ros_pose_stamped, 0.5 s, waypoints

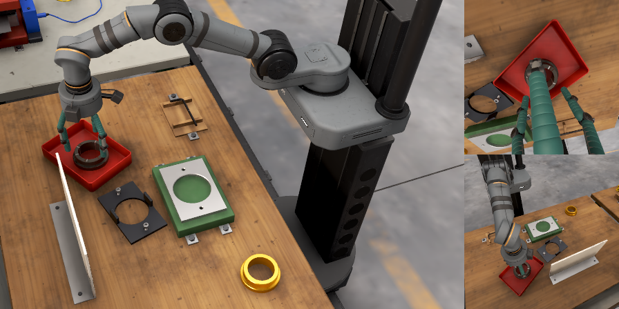R 693 -85 65, 0 0 -100, 48 -88 0, 96. Base. Camera 820 1041 1209, -30 -61 -73, -92 38 6
pose: {position: {x: 0.6929, y: -0.0848, z: 0.0647}, orientation: {x: 0.969, y: 0.248, z: -0.003, w: 0.001}}
gripper: {position: 0.0958}
base: {forward: 0.0000, left: 0.0000, turn_left: 0.000}

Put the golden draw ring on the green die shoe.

pose: {position: {x: 0.6528, y: -0.0168, z: 0.0947}, orientation: {x: 0.970, y: 0.243, z: -0.003, w: 0.001}}
gripper: {position: 0.1045}
